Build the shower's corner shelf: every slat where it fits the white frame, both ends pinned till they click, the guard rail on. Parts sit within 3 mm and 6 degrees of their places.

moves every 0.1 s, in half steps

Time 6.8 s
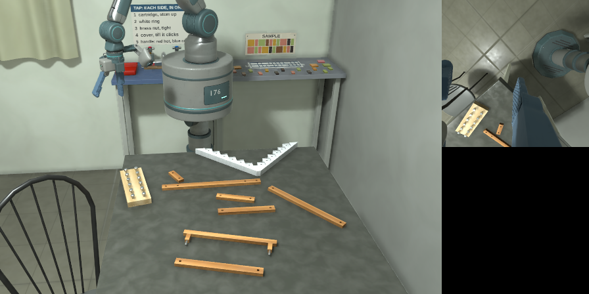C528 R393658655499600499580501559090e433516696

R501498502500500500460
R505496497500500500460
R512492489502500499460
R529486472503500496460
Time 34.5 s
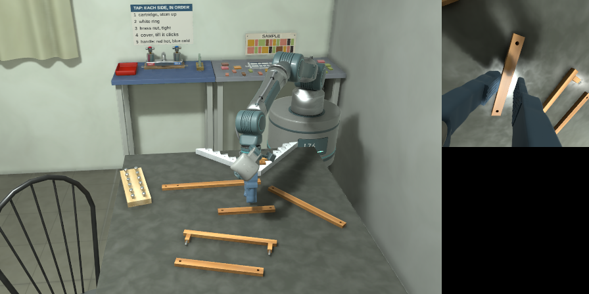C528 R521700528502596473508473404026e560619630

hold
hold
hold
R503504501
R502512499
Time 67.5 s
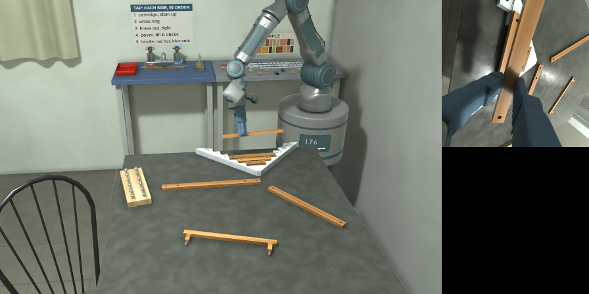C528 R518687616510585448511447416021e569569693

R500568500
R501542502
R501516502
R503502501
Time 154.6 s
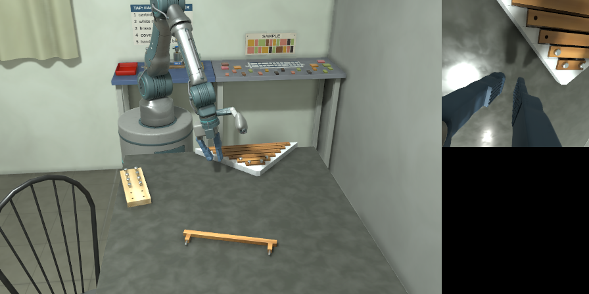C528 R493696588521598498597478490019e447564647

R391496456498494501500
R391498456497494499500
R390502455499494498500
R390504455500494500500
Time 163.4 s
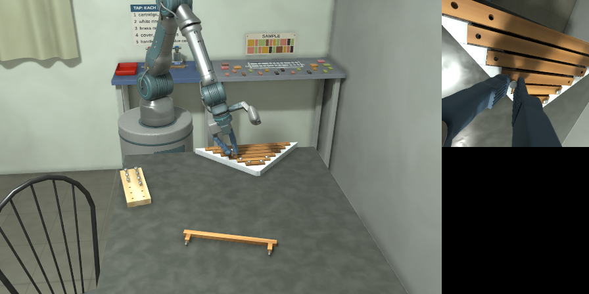C528 R511701610531595502595469505011e454564653

R498508501
R498510501
hold
hold
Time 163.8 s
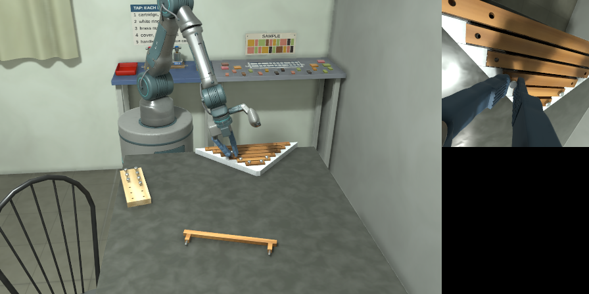C528 R511702610531595502595469505011e455565652

hold
R498504501
R498510501
R498512501
R498512501
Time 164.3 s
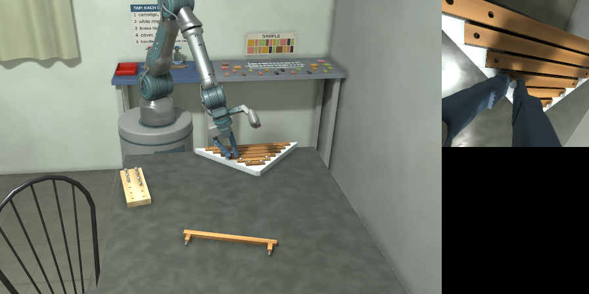C528 R512704610531595502595469505011e456565651

hold
R496502502498500501510
R496500502498500501508
hold
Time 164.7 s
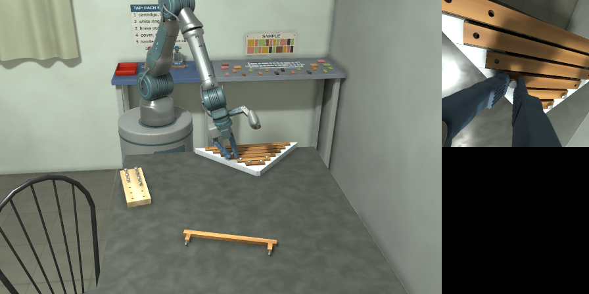C528 R511705610531595501595469505019e456565650

R498500501
hold
hold
R498486501499500503500
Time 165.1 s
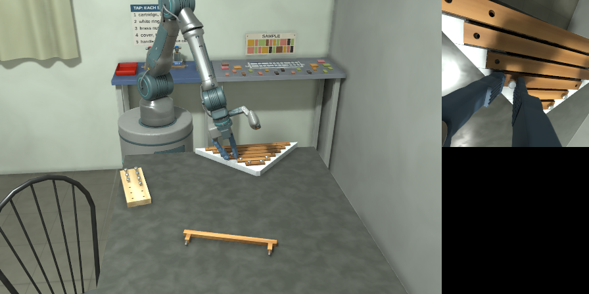C528 R511705610530595501595470505019e456566650

R498472501499500507500
R496466502500500509500
R495470503500500509500
R489480501499500512500
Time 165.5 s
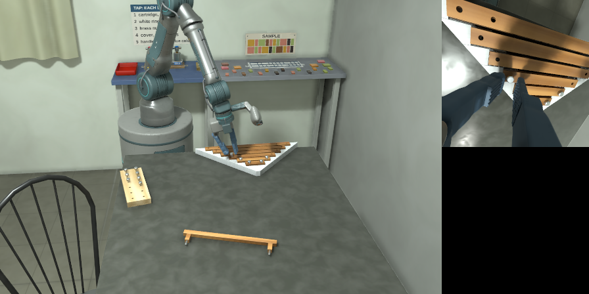C528 R511700610525597501597475505019e455564654

R487484497499500512500
R486494498498500510500
R487502500497500508500
R490510503
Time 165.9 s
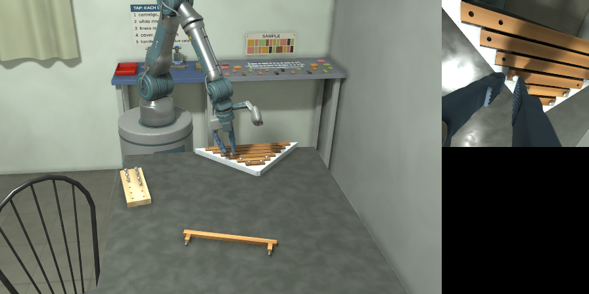C528 R508699610518598500598482505019e455563655

R494514501
R498516501
R501514502
R502514504
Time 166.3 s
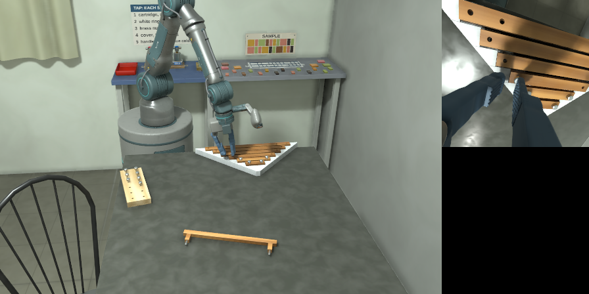C528 R508701610518598500598482505019e456564654

R501518502
R499520503
R497514504
R497510504
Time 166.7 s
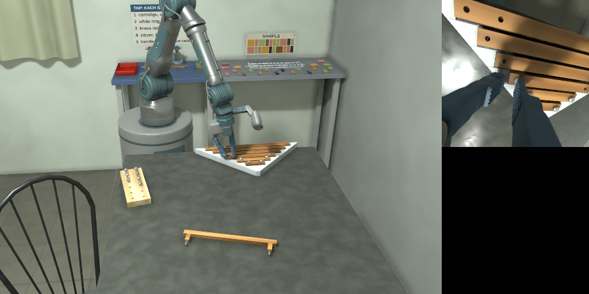C528 R509703610518598500598482505019e457565652

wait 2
R495504503
R492494502
R481482494
R465472484
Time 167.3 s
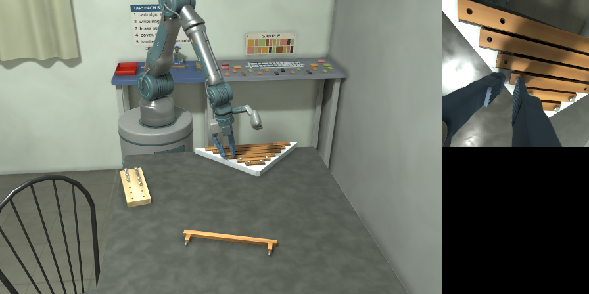C528 R507702609518598500598482505019e456564653

R444470468501500497500
R426474455
R411482444
R406486442499500498500
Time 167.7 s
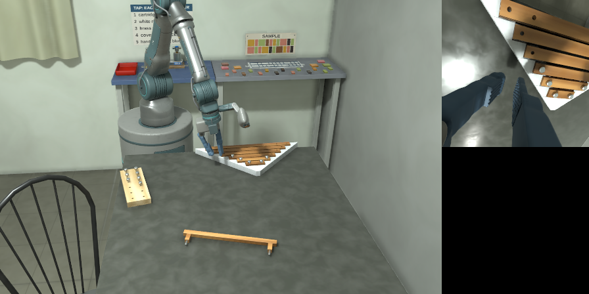C528 R494697601519598500598481505019e448562653

R401488440
R401490440499500498500
R401492440
R401496440499500498500
